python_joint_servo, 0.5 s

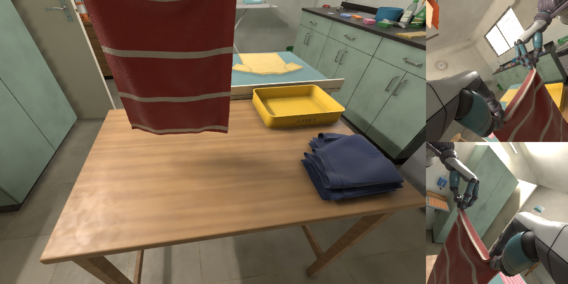R joints 147 55 -69 106 99 -62 16, 709 -122 523, 29 29 -91, 65 63 42, 0, tips 21 47 154, 31 63 155, 4 59 153. L joints 137 51 -55 106 95 -69 16, 708 120 527, 30 -30 -90, -63 65 -43, 0, tips 18 -44 153, 30 -61 155, 7 -63 155. Torso joints 284. Base. Head -10 42. Camera 259 -14 460, 73 -13 -67, -17 -99 0
right.servo_j([2.566, 0.956, -1.209, 1.854, 1.729, -1.082, 0.286])
right.gripper.move(0.000)
right.move_thumb(0.021, 0.047, 0.154)
right.move_index(0.031, 0.063, 0.155)
right.move_middle(0.004, 0.059, 0.153)
left.servo_j([2.392, 0.899, -0.967, 1.848, 1.652, -1.197, 0.274])
left.gripper.move(0.000)
left.move_thumb(0.018, -0.044, 0.153)
left.move_index(0.030, -0.061, 0.155)
left.move_middle(0.007, -0.063, 0.155)
torso.move(0.284)
base.move(0.000, 0.000, 0.000)
head.move(-0.173, 0.731)

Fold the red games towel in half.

right.servo_j([2.567, 0.967, -1.204, 1.876, 1.728, -1.084, 0.300])
right.move_thumb(0.026, 0.086, 0.136)
right.move_index(0.028, 0.036, 0.142)
right.move_middle(0.007, 0.048, 0.147)
left.servo_j([2.390, 0.911, -0.961, 1.872, 1.653, -1.198, 0.288])
left.move_thumb(0.026, -0.083, 0.136)
left.move_index(0.028, -0.037, 0.142)
left.move_middle(0.007, -0.049, 0.148)
head.move(-0.174, 0.731)
